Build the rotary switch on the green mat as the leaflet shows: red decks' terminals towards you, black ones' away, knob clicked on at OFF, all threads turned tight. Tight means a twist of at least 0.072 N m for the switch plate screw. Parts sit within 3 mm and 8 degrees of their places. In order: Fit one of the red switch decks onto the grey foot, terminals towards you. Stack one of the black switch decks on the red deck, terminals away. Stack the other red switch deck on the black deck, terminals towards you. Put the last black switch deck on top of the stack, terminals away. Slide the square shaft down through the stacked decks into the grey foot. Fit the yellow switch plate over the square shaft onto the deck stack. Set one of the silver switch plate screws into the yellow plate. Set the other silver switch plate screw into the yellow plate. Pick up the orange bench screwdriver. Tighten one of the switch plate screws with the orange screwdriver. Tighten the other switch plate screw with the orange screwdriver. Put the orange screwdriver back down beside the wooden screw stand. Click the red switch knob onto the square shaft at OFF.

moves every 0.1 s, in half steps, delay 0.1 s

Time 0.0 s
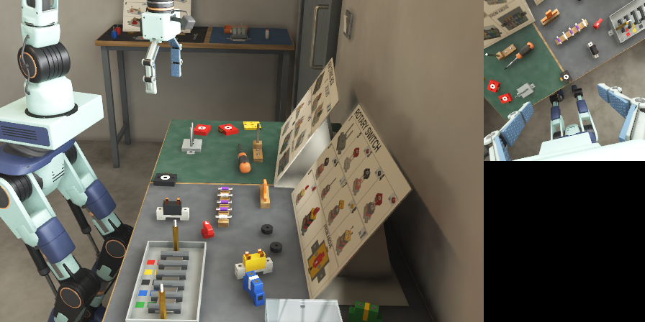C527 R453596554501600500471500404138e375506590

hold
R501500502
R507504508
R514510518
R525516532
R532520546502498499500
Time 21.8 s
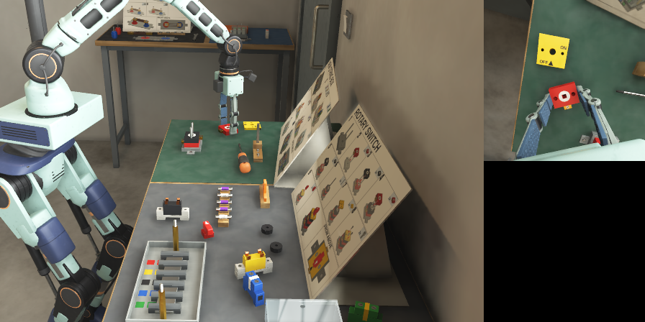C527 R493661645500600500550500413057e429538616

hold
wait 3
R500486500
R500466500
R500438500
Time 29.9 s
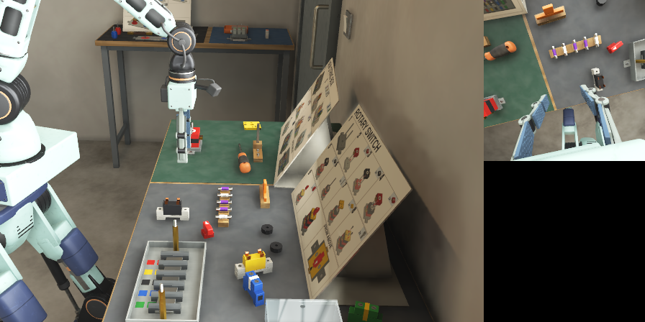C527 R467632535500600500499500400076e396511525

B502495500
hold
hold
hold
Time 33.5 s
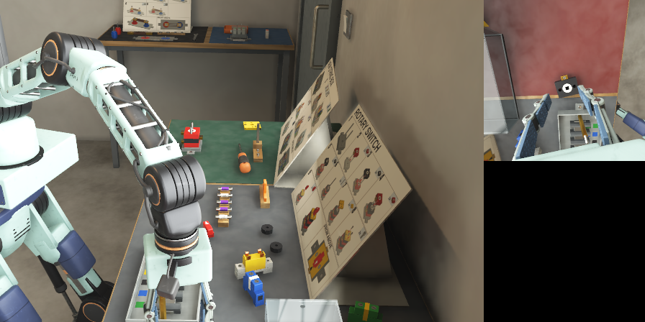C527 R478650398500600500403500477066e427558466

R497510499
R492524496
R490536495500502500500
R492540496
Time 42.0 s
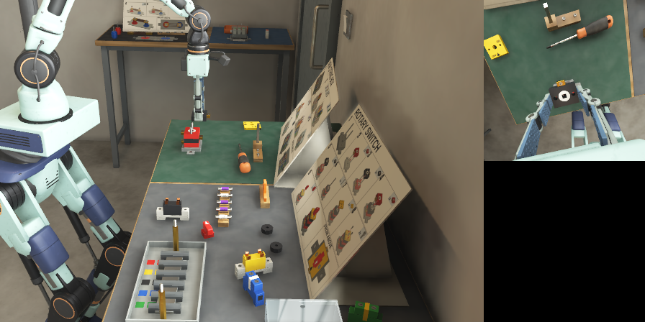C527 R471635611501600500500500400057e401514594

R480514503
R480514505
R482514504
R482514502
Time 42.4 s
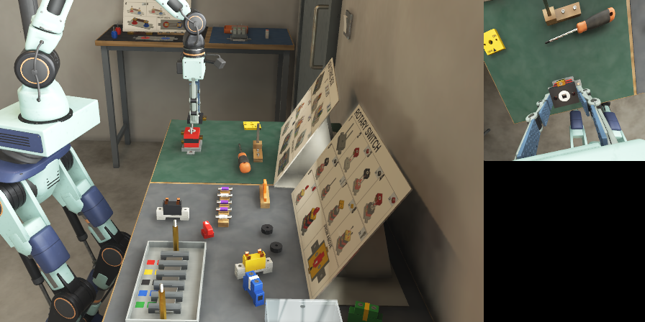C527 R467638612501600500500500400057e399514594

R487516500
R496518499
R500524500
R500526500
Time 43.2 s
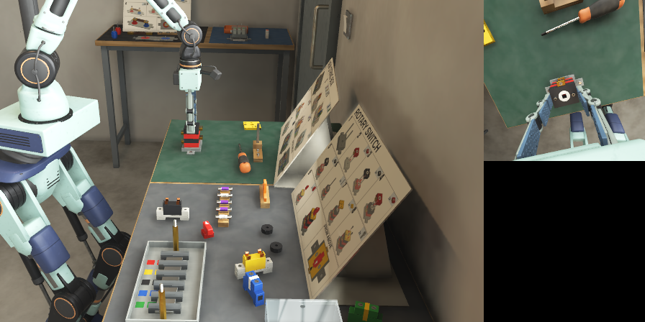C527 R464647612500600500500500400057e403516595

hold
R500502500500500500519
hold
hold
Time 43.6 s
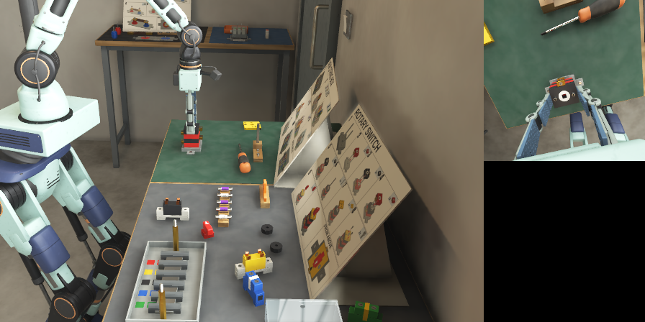C527 R464647612500600500500500400061e403516595

hold
hold
hold
R500492500
R500480500
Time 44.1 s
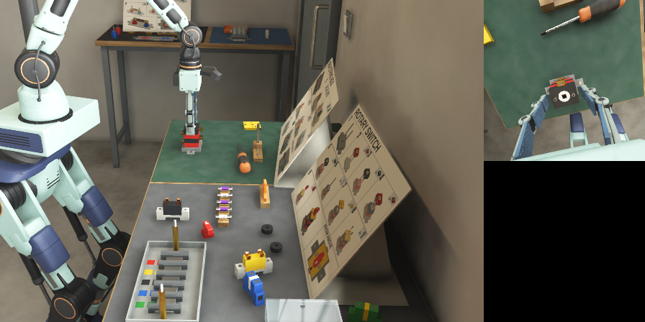C527 R464647612500600500500500400076e403516595

R508458499500498500460
R523436499500498500460
R550438498500500500460
R581466496501500502467
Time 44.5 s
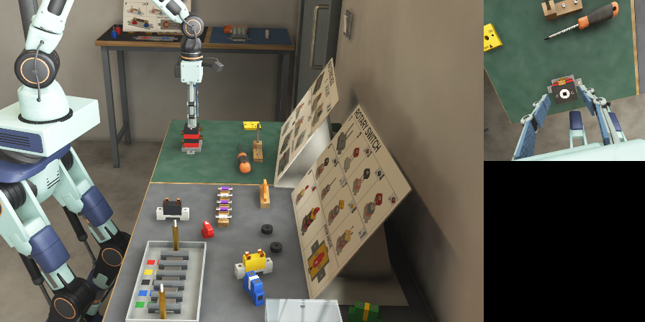C527 R467638612501600500501500400065e400514594

R602492495
R608502495
R608500495
R608500495499498498500
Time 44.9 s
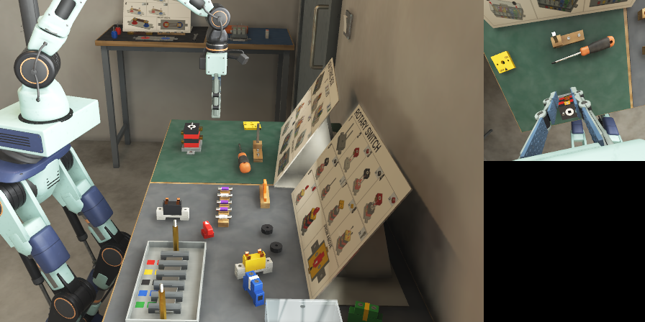C527 R487633611499600501501501400032e412521594

R604502494
R599502494
R581502496
R556500498
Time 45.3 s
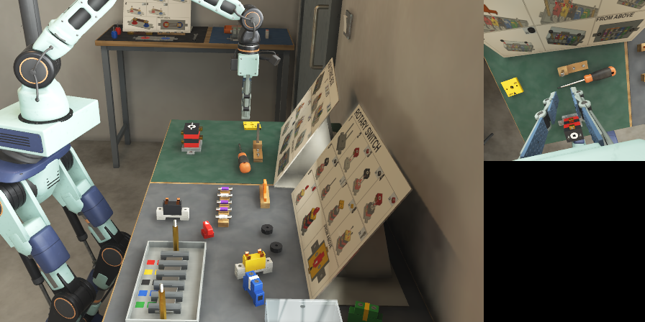C527 R509633609499600500501500400032e428535595

R532500500
R513498500
hold
hold
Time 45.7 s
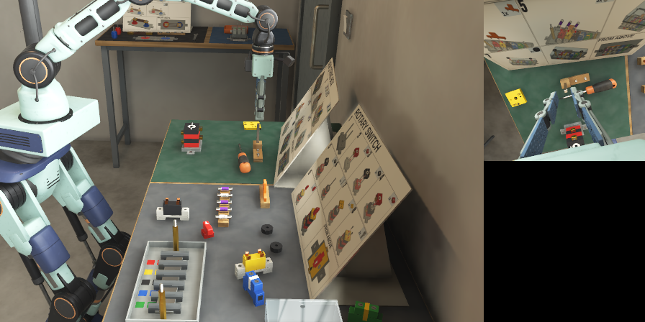C527 R517634609500600500502500400032e434542595

hold
R499512498
R497522497499502498500
R497532497
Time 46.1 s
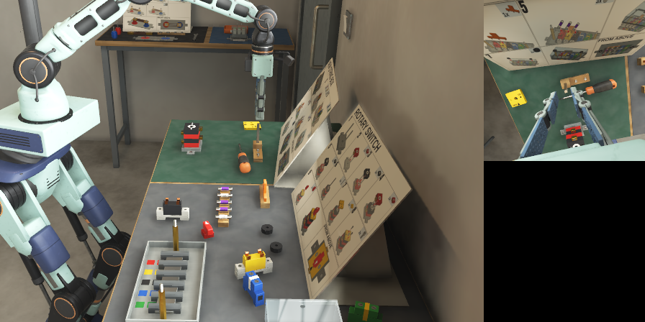C527 R517635608500600500501500400032e433542595

R499532498
R499532498
R500524500
R500514500
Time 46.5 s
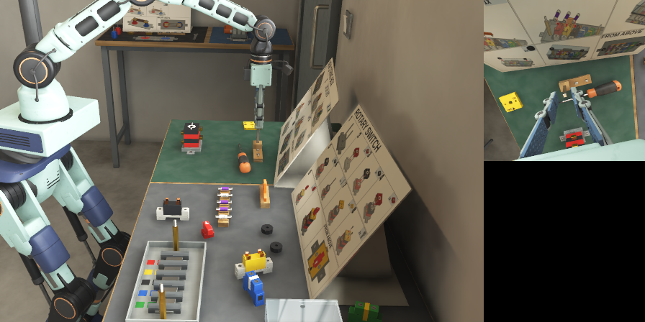C527 R517641608501600500501500400032e434543595

hold
hold
R500498500500502500468
hold
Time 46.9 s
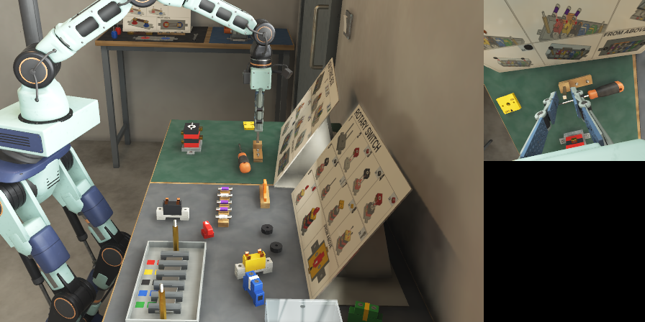C527 R517643608501600500500500400032e435544595

hold
hold
hold
hold
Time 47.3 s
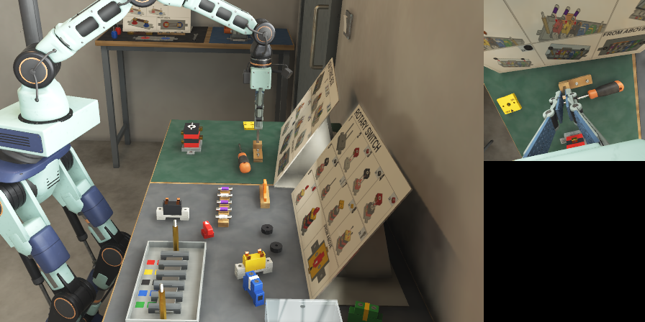C527 R517643608501600500500500400007e435544596

hold
hold
R500486500
R500472500
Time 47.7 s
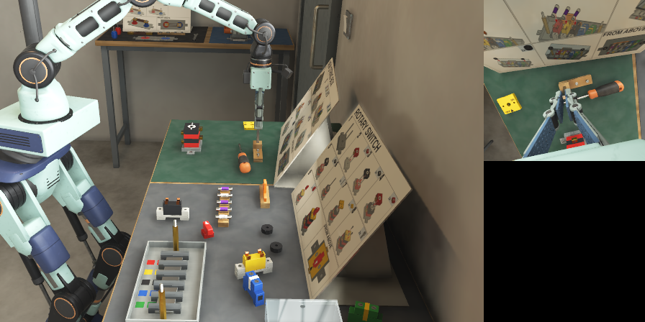C527 R517643608501600500500500400007e435544596

R500454500
R498444501500498500500
R490424501500492500500
R477414501501482502500
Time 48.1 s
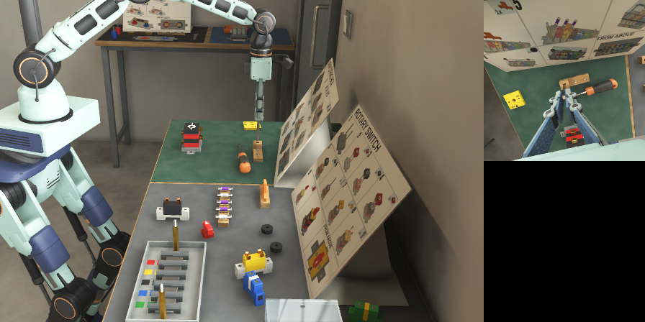C527 R516632608501600500501500400007e431539595

R453428503501460502500
R429458503500438500500
R417482503500430500500
R415494505501428502500
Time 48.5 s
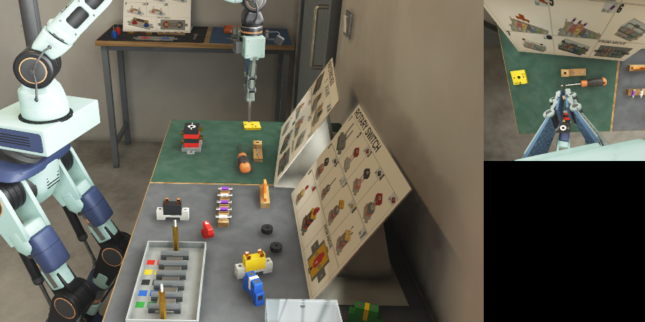C527 R507620609501600500529500404007e422529593

R417500505499428503500
R417500505499428503500
R415498505501428502500
R415498505501428502500
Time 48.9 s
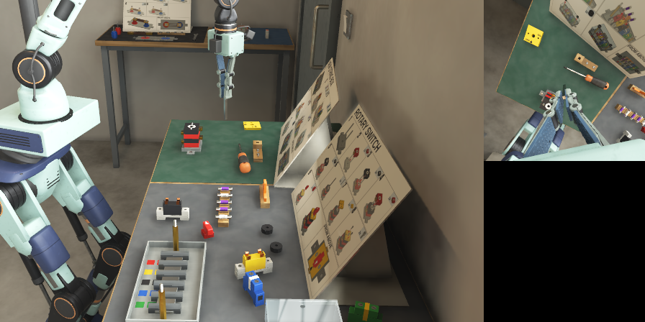C527 R486619610501600500579499439007e405516588

R417500505501428502500
R422502505500430500500
R438510504500446500500
R456522502499462503500
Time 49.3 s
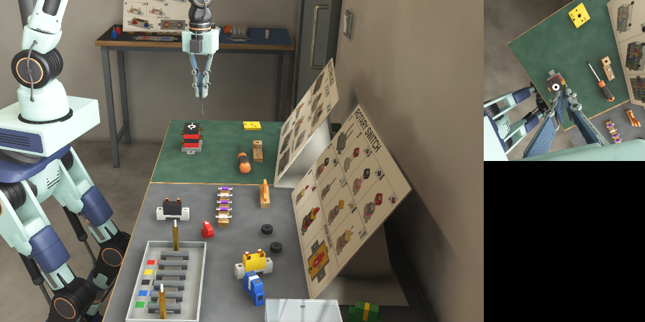C527 R469619611502600501599498487007e392510586

R477530501499480503500
R494528502
R499516503
R500506500
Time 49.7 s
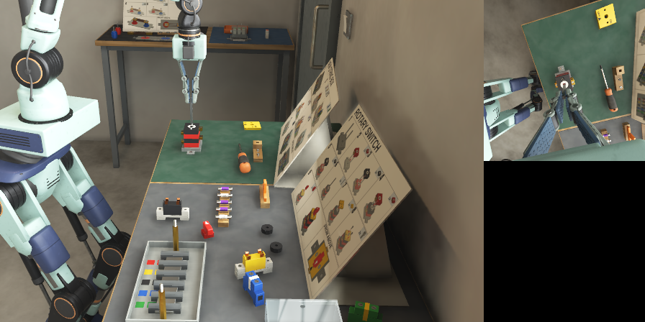C527 R464624612501600500600499500007e393511586

hold
hold
R499506498
R499510498502500499500
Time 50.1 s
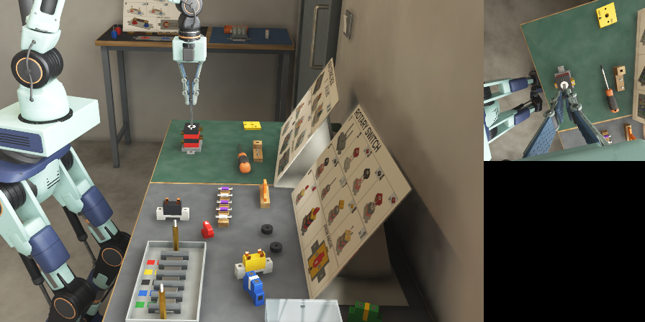C527 R464626612501600500600499499007e393511586

R499514498
R500518500
R500526500
R500530500
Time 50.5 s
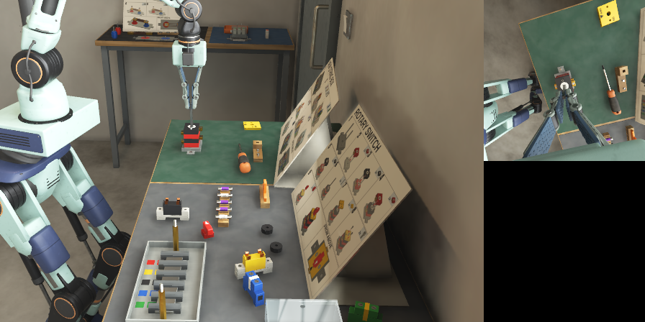C527 R464629611501600501600499499007e394511586

R500530500
R500530500
R500532500
R500532500
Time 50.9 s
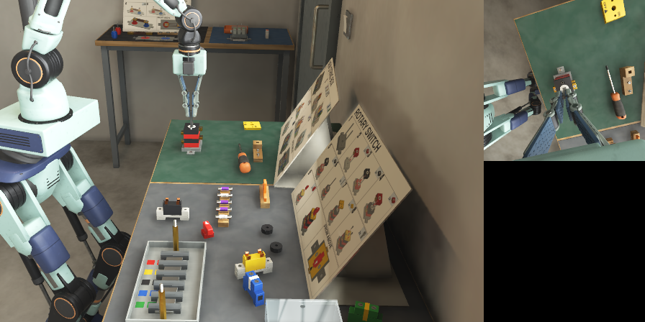C527 R464637612501600501600499499007e399513586

R500528500
R500522500
R500516500
R500512500
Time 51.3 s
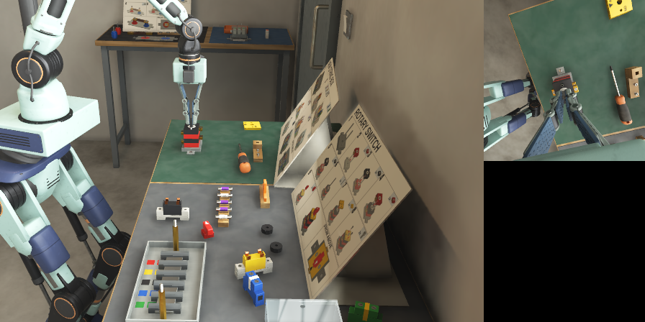C527 R464642612501600501600499499007e402515586

hold
R500502500
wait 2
R500502500500500500523
hold
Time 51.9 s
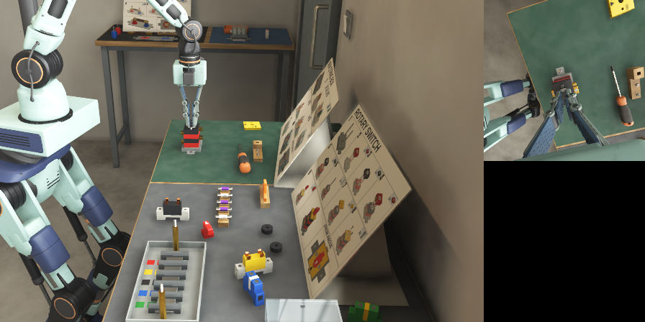C527 R464643612501600501600499499007e403515586

hold
hold
hold
hold
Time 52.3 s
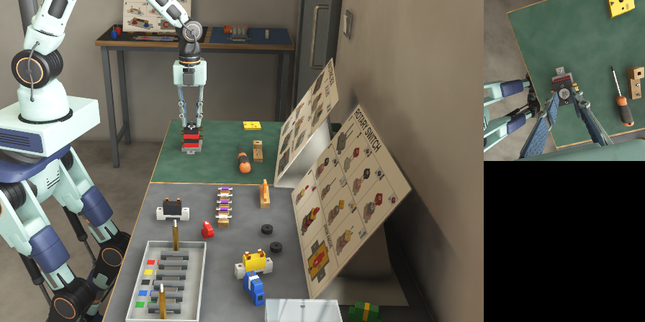C527 R464643611501600501600499499030e403515586

R500490500
R500472500
R515460514500512500536
R540462537500534500500
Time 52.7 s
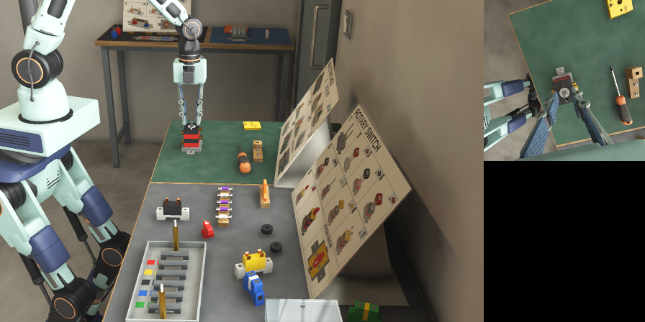C527 R464641612501600501600499499030e401514586

R562474559499554503500
R579488572499568503500
R586498581500574500500
R587502582499576498500
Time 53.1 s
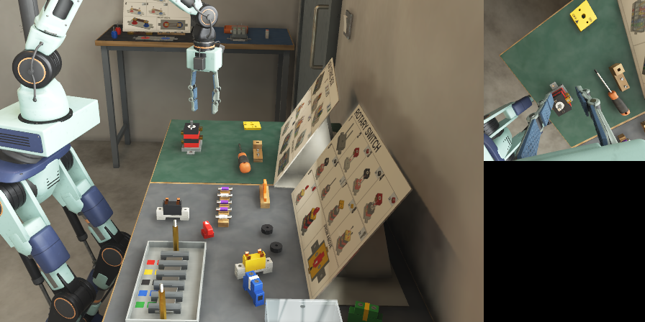C527 R477634623500600500593500463062e409519592

R587500582499576498500
R587502582499576498500
R589504582501576497500
R587506582501576497500
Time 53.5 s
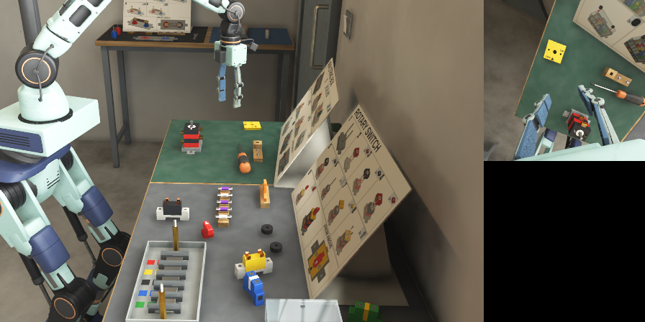C527 R496634641500600500558500419066e423532606

R577526571501566497500
R556562553501548497500
R533576529501528497500
R516562509
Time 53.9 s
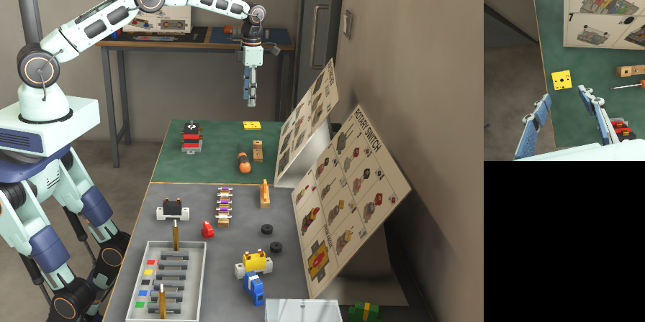C527 R511641656499600500514500401066e434553618

R506534500501502497500
R501514497
hold
hold
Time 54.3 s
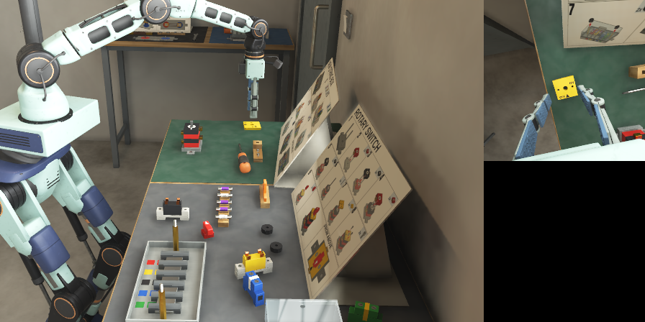C527 R513650657500600500509500400066e437559620

hold
R500510500
R501524497500502500500
R501536497
